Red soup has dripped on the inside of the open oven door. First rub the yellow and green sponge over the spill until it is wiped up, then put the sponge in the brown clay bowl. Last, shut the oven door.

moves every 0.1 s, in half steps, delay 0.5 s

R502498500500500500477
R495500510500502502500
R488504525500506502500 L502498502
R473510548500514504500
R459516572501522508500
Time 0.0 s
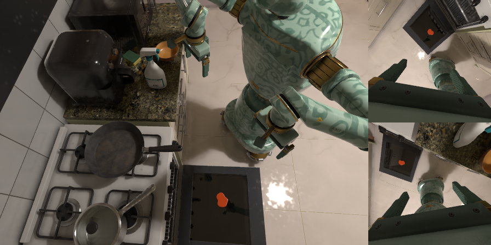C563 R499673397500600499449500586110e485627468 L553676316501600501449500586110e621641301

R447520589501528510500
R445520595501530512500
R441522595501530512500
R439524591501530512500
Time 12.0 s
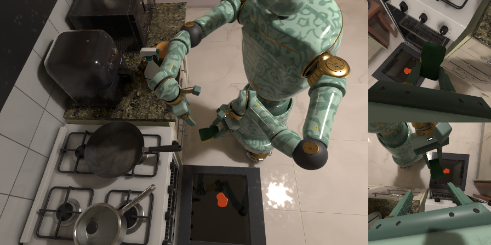C563 R491695357533595500520493402087e495658423 L516734350445580478470506595041e580669303

R493448550499520512500 L517598451504496498500e524540504
R493448552499520512500 L516598453502496500500e520540506
R493448552501520512500 L516598453502496500500e513540509
R493448550501520512500 L517600451502496498500e507540513
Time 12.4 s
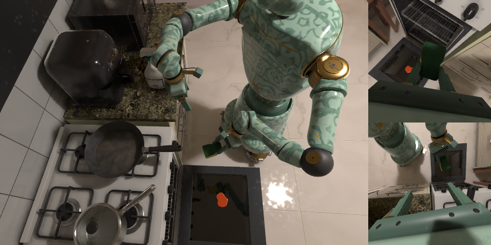C563 R489684368523597495506493400087e485656437 L519756340446581478467504594041e590681300

R496448548499520512500e498456546 L517596451502496498500e503540514
R495448550499520512500 L516598453502496498500e500544518
R494454546501516510500 L516596453504496498500e498548522
R494462538501514508500 L514590455504494500500e496546526
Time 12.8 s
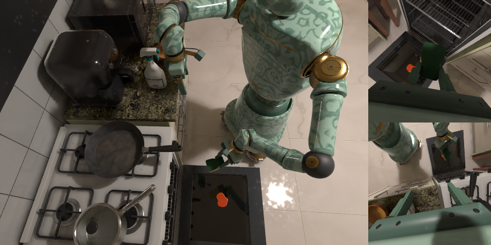C563 R488673378513599491491492401087e481651448 L523778329448582478464502593041e595690301

R498474526499510506500e506470525 L511568465502496500500
R500484516500506504500 L506542480
R499492510 L503520490
L500504498500498500500
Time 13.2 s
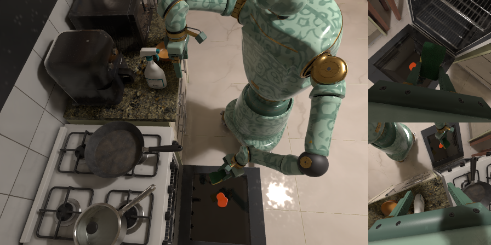C563 R486662389502599489477490403087e479642458 L526800319450583478462501592041e596699304

R500498500
hold
hold
hold
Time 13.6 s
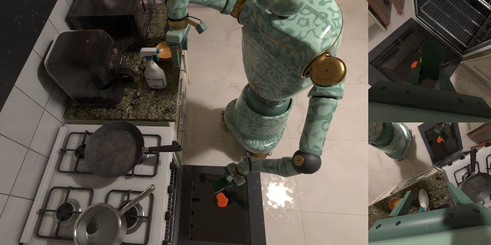C563 R485657394497599489471488405087e480637463 L529814312450584478460500592041e595707309

R502498500
hold
hold
hold
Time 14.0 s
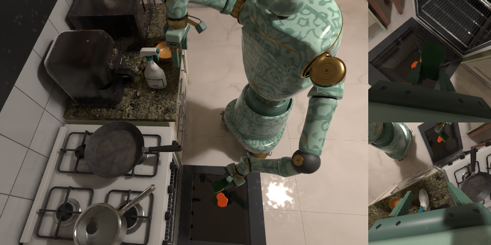C563 R485657394497599489471489405087e480636464 L529814312450584478459500591041e595708309

R502502502 L502502500e506508501
R500512500e498504504 L502514500e522528502
R498526500e496514504 L504528500e534550501
R498538500e490528501 L502538500500500498500e536566499
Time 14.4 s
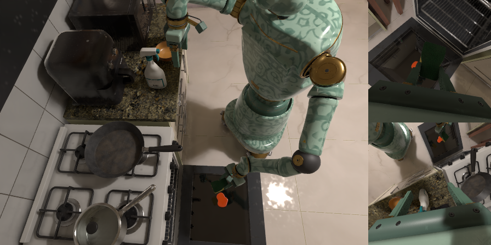C563 R485657394497599489471489405087e481636464 L529814312450584478459500591041e595708309

R498548500e484538500 L502546500e534574501
R498556500502500498500e482544500 L502554500e529578509
R500552500e482544498 L502552500e523572508
R500544500500500500500e484540499 L500544500e518560504
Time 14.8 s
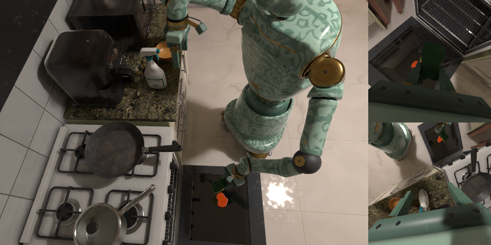C563 R485659394497599489471489405087e480637464 L529816312451584478459500591041e597710309

R502536500e484536499 L500538500e514552499
R502536502e484538499 L500538502e514552499
R500540502e484540499 L500540502e514554501
R500542500e484540499 L502542500e514554503
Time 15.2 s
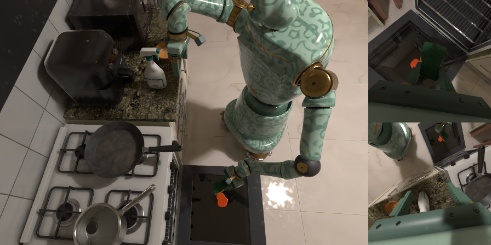C563 R484670393498599490471490405087e477645464 L529827313452585478459500591041e603726310

R502538500e484536497 L500536500500500500500e514550501
R502536500e484536497 L500536500e512550501
R502538502e484538497 L500538500e514552503
R502540502e484540497 L500540498e514554505
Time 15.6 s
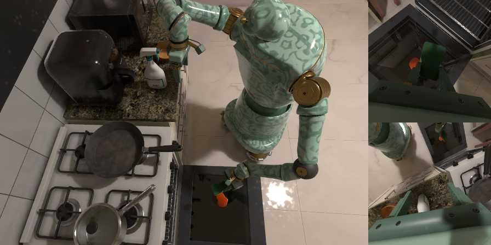C563 R484679393498599490471489405087e474653464 L529836313451585478459500591041e606738311

R502536502e484538497 L500536500e514552505
R504534502e486536497 L500534500e515552507
R506532503e486534497 L498532500500500502500e517554512
R504524502500500502500e490528497 L498526500e519550510
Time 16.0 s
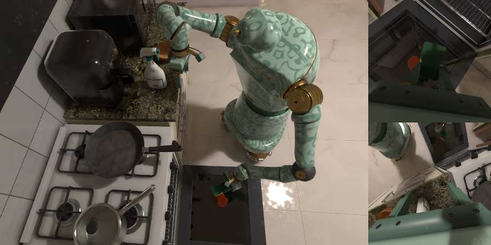C563 R484688393498599489471489405087e470662463 L529845313451585478459500591041e609750311

R504512504 L498512498498500502500e519538514
R506502503 Le513520515
hold
R502500500
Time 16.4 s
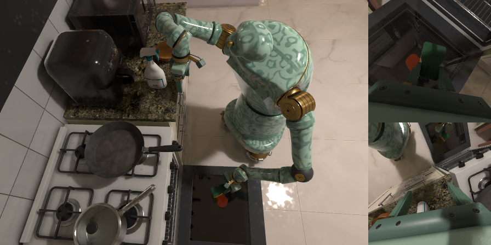C563 R485696393498599490471489405087e467670463 L529853312451585478459500591041e612761312

L500502502
hold
hold
L499514510
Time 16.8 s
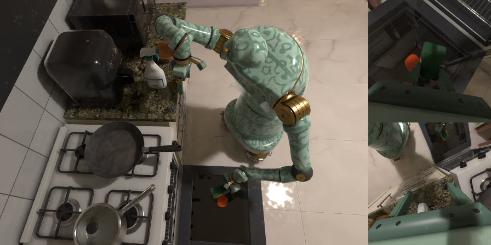C563 R486698394497599489471489405087e465674462 L529855312450584478459500591041e616769315

L496532520
L491556533
L488574543
L490576537
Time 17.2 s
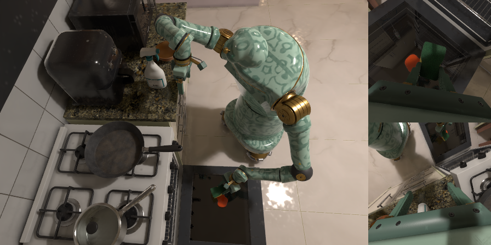C563 R486699394497599489471489405087e465674462 L529855312450584478459500591041e615769315

L496562524
L504534498
L512510477
L517500467
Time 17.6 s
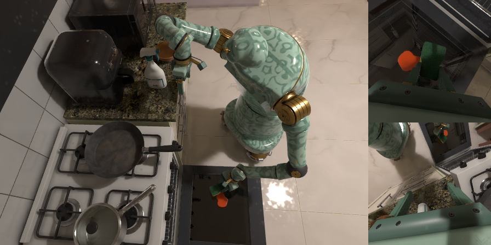C563 R485699394497599489471489405087e465674462 L527864317450584478459500591041e613774320

L517500465
L515500463
L515498465
L515498465
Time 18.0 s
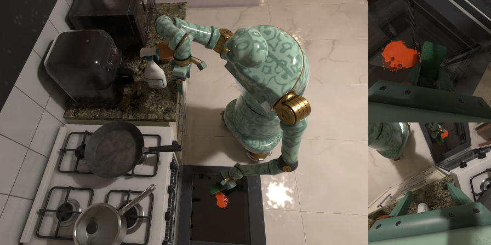C563 R485699394497599489471489405087e465674462 L526875320450584478459500591041e607780329

L515498465
L517498465
L517500465
L515498465
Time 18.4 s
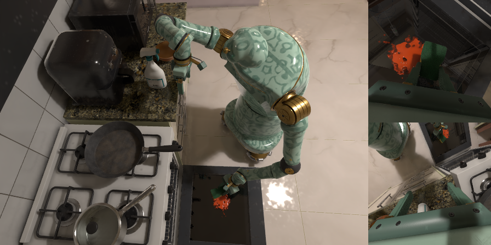C563 R485699394497599489471489405087e465674462 L530875312450584478459500591041e608778325

L515498465
L515500465
L514500463
L500500454
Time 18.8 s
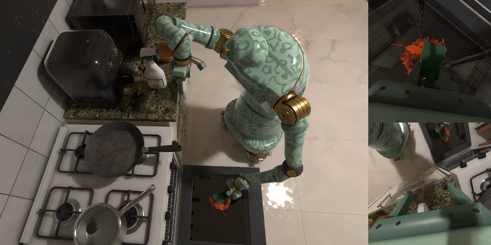C563 R485699394497599489471489405087e465674462 L533875305450584478459500591041e609775322

L485500442
L466500451
L448500471
L440500516
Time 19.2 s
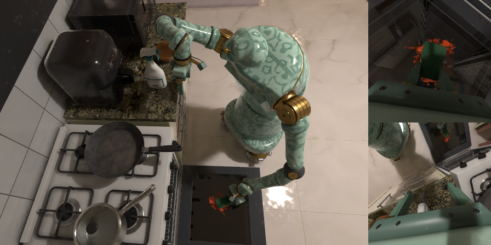C563 R485699394497599489471489405087e465674462 L537875297450584478459500591041e609773318

L442500563e474516520
R502498502 L451500592e495526532
L468500601
L498500602
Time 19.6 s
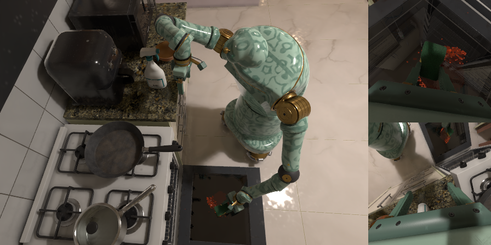C563 R485699394497599489471489405087e465674462 L532875287450584478459500591041e601771314

L530498591
L563498552
L588498508
L588496462
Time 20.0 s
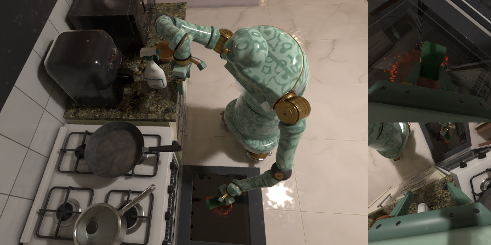C563 R485699394497599490471489405087e465674462 L521876301451584478459500591041e594774317

L575496431
L555498409
L536500397
L510500392
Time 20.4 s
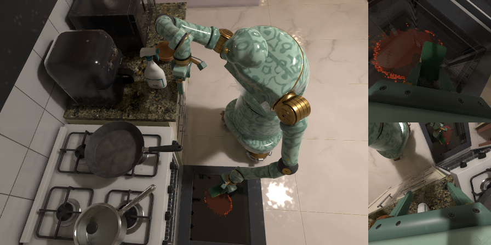C563 R485699394497599489471489405087e465674462 L529875316451584478459500591041e605778325

L485500398
L455500423
L434500454
L437494482
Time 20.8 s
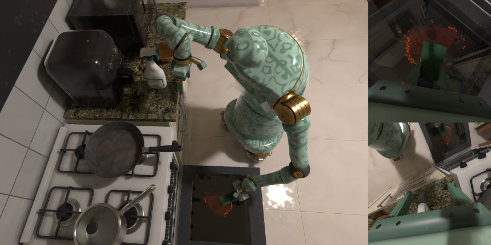C563 R485699394497599489471489405087e465674462 L543875300450584478459500591041e615772319

L458484502
L483458514e515470471
L500430520
L508410525
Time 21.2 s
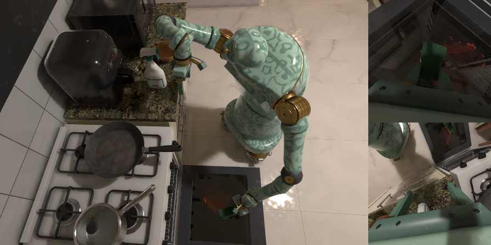C563 R486699394497599489471489405087e465674462 L537875282450584478459500591041e603769311

L508406527
L506426521
L503452514
L501476508
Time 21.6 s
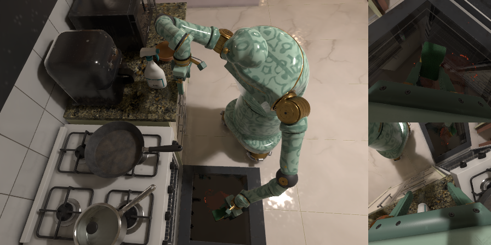C563 R485699394497599489471489405087e465674462 L530869282451584477459501591041e596765308

hold
L500498500
hold
L502500498
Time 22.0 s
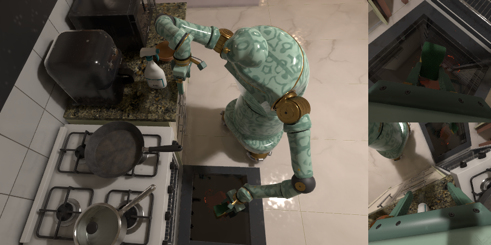C563 R485699394497599489471489405087e465674462 L532852287451584478459500591041e608754299

L509512493
L517528486
L531552473
L542572462
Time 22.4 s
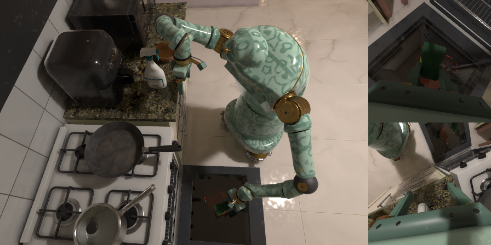C563 R485699394497599489471489405087e465674462 L532850287451584478459500591041e609752298

L546580458
L542574464
L522556482500500500500
L494536499
